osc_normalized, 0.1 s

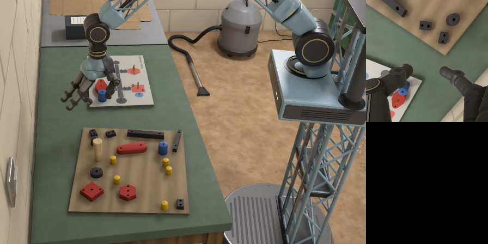R 809 79 998, 0 -1 -100, 82 57 0, 51, tips 0 -39 175, 30 125 156, 0 35 178, -30 121 160. Base. Camera 540 1535 2031, -3 -79 -61, -100 -3 9

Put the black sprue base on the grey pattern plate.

[-0.022, 0.174, 0.019, 0.000, 0.000, 0.000, 0.32, 0.000, 0.000, 0.000, 0.000, 0.000, 0.000, 0.000, 0.000, 0.000, 0.000, 0.009, -0.008, 0.000, 0.000, 0.000]
